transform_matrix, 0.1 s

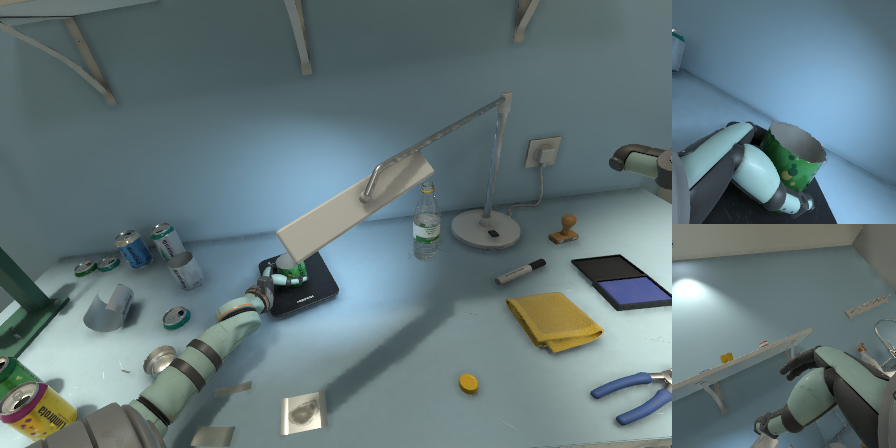R 398 58 501, 19 98 -3, 90 -16 41, 60, tips 13 3 105, 18 75 106, 3 76 105. L 465 590 48, 93 -24 -29, -24 -97 2, 63, tips 13 -2 104, 18 -84 106, 3 -72 105. Camera 162 66 566, 54 63 -56, 69 -71 -14
right matrix: -0.396 0.899 0.186 0.398 0.104 -0.157 0.982 0.058 0.913 0.408 -0.032 0.501; gripper: 0.060; thumb: 0.013 0.003 0.105; index: 0.018 0.075 0.106; middle: 0.003 0.076 0.105
left matrix: 0.283 -0.241 0.928 0.465 -0.054 -0.970 -0.236 0.590 0.958 0.016 -0.288 0.048; gripper: 0.063; thumb: 0.013 -0.002 0.104; index: 0.018 -0.084 0.106; middle: 0.003 -0.072 0.105

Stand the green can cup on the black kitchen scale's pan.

right matrix: -0.427 0.894 0.137 0.405 0.200 -0.054 0.978 0.066 0.882 0.445 -0.156 0.466; gripper: 0.053; thumb: 0.013 0.008 0.105; index: 0.018 0.073 0.106; middle: 0.003 0.074 0.105
left matrix: 0.282 -0.241 0.929 0.466 -0.055 -0.971 -0.235 0.590 0.958 0.015 -0.287 0.048; gripper: 0.068; thumb: 0.012 0.002 0.104; middle: 0.003 -0.078 0.105
